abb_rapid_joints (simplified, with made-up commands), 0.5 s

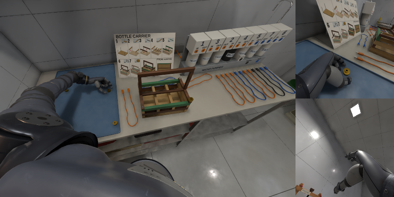R joints 137 20 -66 101 22 -77 70, 417 17 907, 98 20 -2, 1 5 100, 96, tips 15 -12 123, 21 106 124, 4 106 125, -13 107 122, -28 104 102. L joints 28 60 -45 38 144 -70 -52, 467 501 17, -11 -70 -71, -99 15 0, 25, tips 16 -19 124, 15 -74 126, 6 -43 75, -10 -40 66, -21 -39 59. Torso joints 743. Base. Head 25 55. Camera 115 30 644, 52 24 -82, 42 -91 0
T_ROB_R: MoveAbsJ [137.2,19.9,-66.4,101.0,22.1,-77.1,69.5], v10, fine, tool0;
T_ROB_R: g_MoveTo 96.0;
T_ROB_R: Set_thumb [15.0,-12.0,123.1];
T_ROB_R: Set_index [21.1,105.7,124.2];
T_ROB_R: Set_middle [4.0,106.4,125.3];
T_ROB_R: Set_ring [-12.5,106.7,121.6];
T_ROB_R: Set_little [-28.2,104.4,102.2];
T_ROB_L: MoveAbsJ [28.3,59.8,-44.8,37.7,143.5,-70.0,-52.0], v10, fine, tool0;
T_ROB_L: g_MoveTo 24.9;
T_ROB_L: Set_thumb [15.6,-18.9,124.4];
T_ROB_L: Set_index [15.3,-74.5,125.5];
T_ROB_L: Set_middle [5.9,-43.2,74.5];
T_ROB_L: Set_ring [-10.4,-39.9,66.1];
T_ROB_L: Set_little [-21.2,-39.0,59.2];
Set_torso [743.3];
Set_base [0.0,0.0,0.0];
Set_head [24.6,55.1];

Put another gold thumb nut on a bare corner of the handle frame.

T_ROB_R: MoveAbsJ [137.2,19.7,-66.5,100.9,22.1,-77.1,69.5], v10, fine, tool0;
T_ROB_R: Set_index [21.1,105.6,124.3];
T_ROB_R: Set_ring [-12.6,106.7,121.6];
T_ROB_L: MoveAbsJ [28.7,59.3,-45.0,36.9,143.3,-70.2,-52.3], v10, fine, tool0;
T_ROB_L: g_MoveTo 13.1;
T_ROB_L: Set_thumb [14.9,-26.9,124.5];
T_ROB_L: Set_index [15.0,-65.4,125.7];
T_ROB_L: Set_middle [5.8,-43.3,74.7];
T_ROB_L: Set_ring [-10.5,-40.0,66.3];
T_ROB_L: Set_little [-20.8,-39.0,59.0];
Set_head [24.7,54.9];
